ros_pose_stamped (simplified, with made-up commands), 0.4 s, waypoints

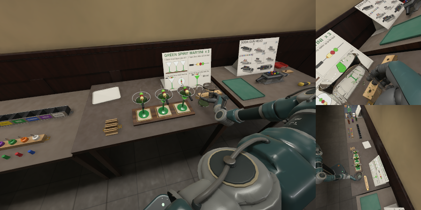R 363 -662 920, 95 -8 -29, -9 -100 0, 67, tips 15 9 124, 21 91 125, 4 92 126, -13 92 121, -27 88 109. Base. Head -38 46. Camera 115 -57 1420, 55 -42 -72, -61 -79 0
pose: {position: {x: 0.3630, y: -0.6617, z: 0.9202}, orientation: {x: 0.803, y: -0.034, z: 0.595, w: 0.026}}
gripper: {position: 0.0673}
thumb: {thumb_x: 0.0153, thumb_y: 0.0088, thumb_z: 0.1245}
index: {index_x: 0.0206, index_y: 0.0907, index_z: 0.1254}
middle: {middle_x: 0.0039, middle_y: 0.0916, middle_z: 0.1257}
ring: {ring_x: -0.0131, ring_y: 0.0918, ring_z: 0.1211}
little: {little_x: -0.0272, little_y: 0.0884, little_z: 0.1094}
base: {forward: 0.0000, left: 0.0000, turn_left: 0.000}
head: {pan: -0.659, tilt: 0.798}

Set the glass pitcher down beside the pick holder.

pose: {position: {x: 0.3627, y: -0.6615, z: 0.9170}, orientation: {x: 0.801, y: -0.036, z: 0.597, w: 0.029}}
gripper: {position: 0.0526}
thumb: {thumb_x: 0.0189, thumb_y: 0.0479, thumb_z: 0.1155}
index: {index_x: 0.0204, index_y: 0.0682, index_z: 0.1243}
middle: {middle_x: 0.0046, middle_y: 0.0772, middle_z: 0.1244}
ring: {ring_x: -0.0126, ring_y: 0.0858, ring_z: 0.1213}
little: {little_x: -0.0272, little_y: 0.0884, little_z: 0.1096}
base: {forward: 0.0000, left: -0.0001, turn_left: 0.000}
head: {pan: -0.656, tilt: 0.799}
